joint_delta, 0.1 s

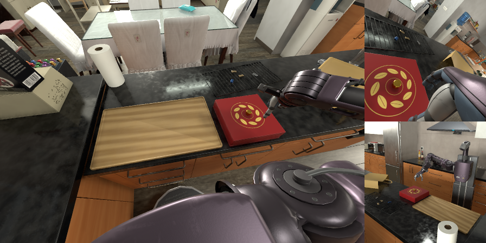R joints 57 112 -64 138 56 -78 93, 303 -439 180, 0 0 -100, 55 -83 0, 61, tips 13 2 105, 20 76 106, 5 76 106, -8 34 55, -18 33 50. Torso joints 669. Base. Head -19 56. Camera 117 -26 548, 54 -18 -83, -32 -95 0

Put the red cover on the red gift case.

done
